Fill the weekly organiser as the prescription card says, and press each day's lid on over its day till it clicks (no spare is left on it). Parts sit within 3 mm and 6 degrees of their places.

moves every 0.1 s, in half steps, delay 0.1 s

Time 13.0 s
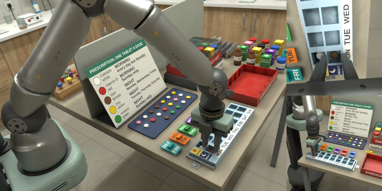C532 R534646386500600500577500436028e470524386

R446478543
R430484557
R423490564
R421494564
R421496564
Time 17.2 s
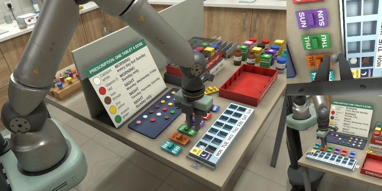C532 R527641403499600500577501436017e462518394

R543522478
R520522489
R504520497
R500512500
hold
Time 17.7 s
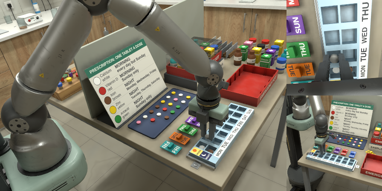C532 R535646399500600500577500436017e470524392

hold
hold
R500500500500500500511
hold
hold
hold
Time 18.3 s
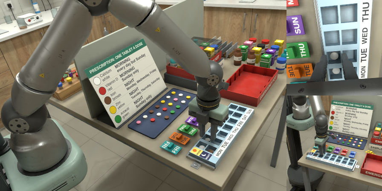C532 R535646399500600500577500436028e470525392

hold
hold
R492488517
R485478536
R474478561
R467484580
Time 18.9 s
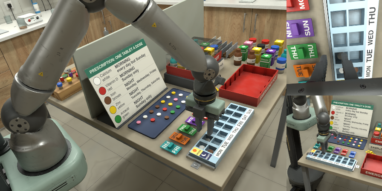C532 R532644404500600500577500436028e468523393

R461490592
R459494591
R461496592
R461500592
R461502592
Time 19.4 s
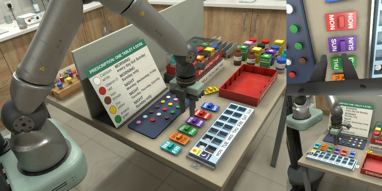C532 R522641429500600500577500436028e461520404

R459504591
R461510592
R464516588
R471520569
R480520546
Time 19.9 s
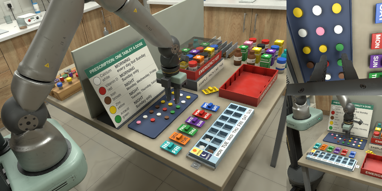C532 R511644453500600500577500436028e457521417

R491514521
hold
hold
hold
hold
R500514500
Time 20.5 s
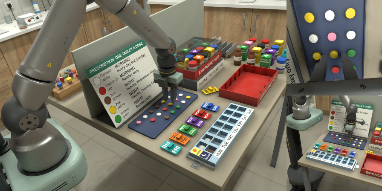C532 R509646457500600500577500436028e457523420

R500528500
R500526500
R500514500
hold
hold
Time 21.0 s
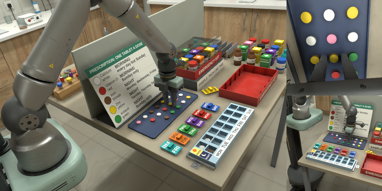C532 R509651457500600500577500436028e459526422

R500500500500500500487
hold
hold
hold
R500498498
R505484491
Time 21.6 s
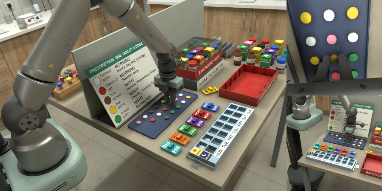C532 R509651457500600500577500436016e460526422

R511468477
R523462453
R534466428e497480463
R541474417e503486460
R542482415
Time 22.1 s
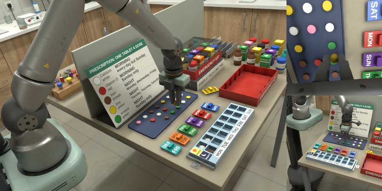C532 R515643445500600500577500436016e458521415

R542486413
R542490413
R542494413
R544498413
R544500413
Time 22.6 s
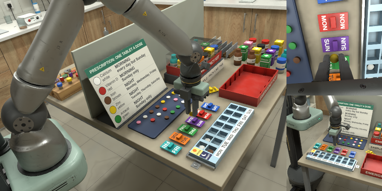C532 R527640421500600500577500436016e462520403

R542504413
R542506413
R541512417
R533518434
R522522455
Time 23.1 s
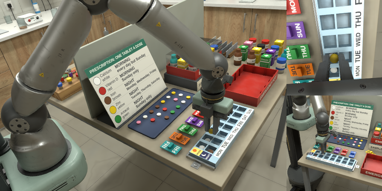C532 R539642398499600500577501436016e470524393

R511520477
R503518492
R500512500
hold
hold
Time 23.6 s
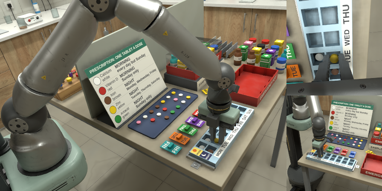C532 R541647393500600500577500436016e474528390

hold
R500500500500500500511
hold
hold
hold
hold
